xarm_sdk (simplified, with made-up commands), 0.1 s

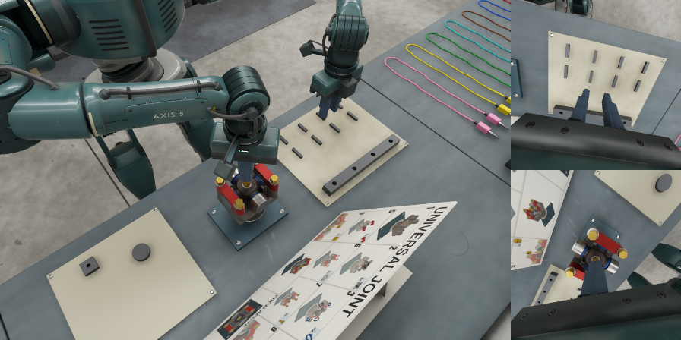R 476 1 166, 0 0 -100, -71 -71 0, 0. L 425 292 114, 0 1 -100, 2 100 1, 24. Base. Camera 761 -211 716, -43 35 -83, 62 78 1
right.set_servo_cartesian([475.7, 0.7, 166.1, -180.0, -0.2, -45.1])
right.set_gripper_position(0)
left.set_servo_cartesian([424.5, 291.5, 114.2, 179.5, 0.2, 178.6])
left.set_gripper_position(189)
base.move(0.0, 0.0, 0.0)

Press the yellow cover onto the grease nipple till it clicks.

right.set_servo_cartesian([475.7, 0.7, 159.0, -180.0, -0.3, -45.1])
left.set_servo_cartesian([424.6, 291.5, 114.2, 179.5, 0.2, 178.6])
